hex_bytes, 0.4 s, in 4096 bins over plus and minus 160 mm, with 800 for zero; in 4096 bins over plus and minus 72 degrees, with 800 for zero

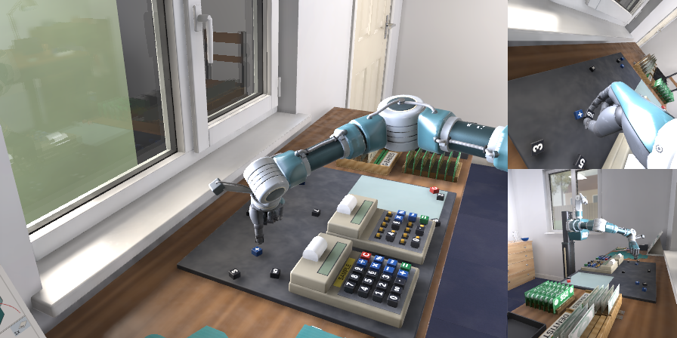R 6 589 916, -1 100 0, 4 0 100, 7, tips 15 31 124, 16 61 125, 7 44 66, -10 41 58, -21 41 52. Base. Camera 1413, -1 42 91, 100 1 0

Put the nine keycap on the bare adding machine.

3339817017FC7F88CAFFF8008008008008008008018017E17F48097FA7FE8067F1800800800
